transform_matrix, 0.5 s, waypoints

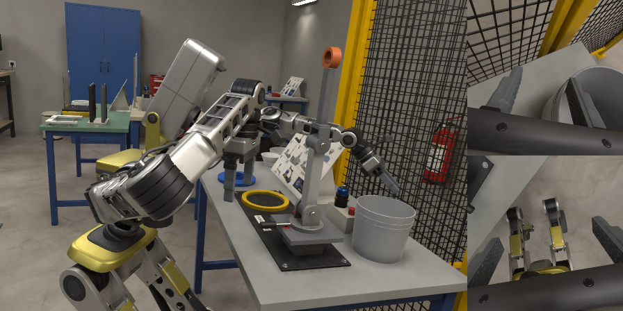R 320 -119 258, 0 0 -100, 0 -100 0, 110. L 685 354 180, 76 -10 -64, -8 -100 6, 55. Base. Camera 552 -816 538, -33 91 -27, 93 36 8
right matrix: 1.000 -0.001 0.000 0.320 -0.001 -1.000 0.002 -0.119 0.000 -0.002 -1.000 0.258; gripper: 0.110
left matrix: 0.645 -0.075 0.760 0.685 -0.001 -0.995 -0.098 0.354 0.764 0.062 -0.642 0.180; gripper: 0.055
base: 0.000 0.000 0.000

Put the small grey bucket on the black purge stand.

right matrix: 1.000 0.000 0.000 0.320 0.000 -1.000 0.002 -0.119 0.000 -0.002 -1.000 0.258
left matrix: 0.627 0.151 0.764 0.618 0.147 -0.986 0.075 0.319 0.765 0.065 -0.640 0.179
